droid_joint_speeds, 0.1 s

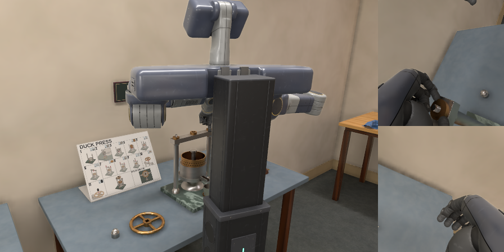R joints 72 86 -79 81 79 -63 10, 560 -422 354, 0 1 -100, 100 0 0, 54, tips 15 12 124, 21 81 125, 4 81 125, -13 82 122, -27 84 110. L joints -16 85 -88 62 51 -69 63, 525 -210 303, 3 -2 -100, -93 37 -3, 16, tips 17 -25 106, 17 -68 108, 6 -45 65, -10 -42 58, -22 -41 52. Torso joints 656. Base. Camera -752 391 740, 90 -34 -28, -35 -94 2

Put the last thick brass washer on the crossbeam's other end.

[0.00, 0.00, 0.00, 0.01, 0.00, 0.00, 0.00, 0.44, 0.000, 0.000, 0.000, 0.000, 0.000, 0.000, 0.000, 0.000, 0.000, 0.000, 0.000, 0.000, 0.000, 0.000, 0.000, 0.01, 0.01, 0.01, 0.01, 0.00, -0.01, 0.00, 0.78, -0.005, 0.016, 0.005, -0.005, -0.018, 0.001, 0.000, 0.000, 0.000, 0.000, 0.000, 0.000, 0.000, 0.000, 0.000, 0.000, 0.000, 0.000, 0.00]
